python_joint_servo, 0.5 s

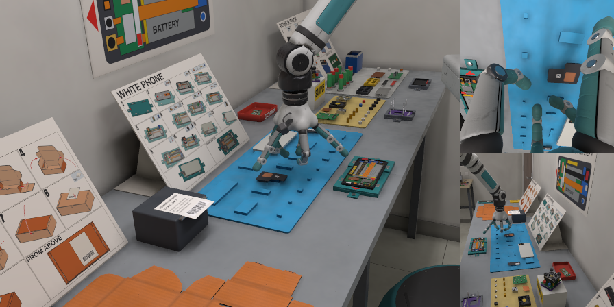R joints -23 40 100 0 40 90, 563 216 63, -1 0 -100, 38 -92 0, 42, tips 0 -29 132, 112 -36 130, 17 23 132, -17 23 132, -113 -36 129. Torso joints 705. Base. Camera 519 1361 576, 16 -90 -39, -99 -15 -6
arm.servo_j([-0.402, 0.690, 1.748, 0.008, 0.705, 1.576])
arm.gripper.move(0.042)
arm.move_thumb(0.000, -0.029, 0.132)
arm.move_index(0.112, -0.036, 0.130)
arm.move_middle(0.017, 0.023, 0.132)
arm.move_ring(-0.017, 0.023, 0.132)
arm.move_little(-0.113, -0.036, 0.129)
torso.move(0.705)
base.move(0.000, 0.000, 0.000)

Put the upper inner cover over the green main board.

arm.servo_j([-0.376, 0.775, 1.599, 0.000, 0.767, 2.160])
arm.move_thumb(0.000, -0.028, 0.133)
arm.move_index(0.114, -0.036, 0.128)
arm.move_middle(0.017, 0.023, 0.133)
arm.move_ring(-0.017, 0.023, 0.133)
